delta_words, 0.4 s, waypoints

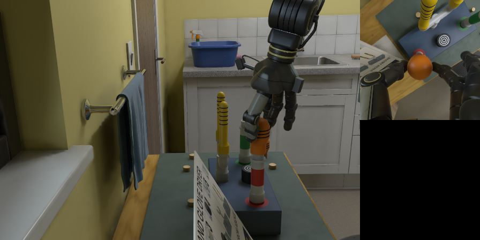R 184 296 875, -19 97 16, 64 0 77, 45, tips 0 -36 175, 30 95 176, 0 32 178, -30 95 176. Camera 577, -1 29 96, 100 3 0

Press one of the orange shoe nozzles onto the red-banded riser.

R down 9 tipaway 0 close 15t500530489i500500500m500455480r500500500
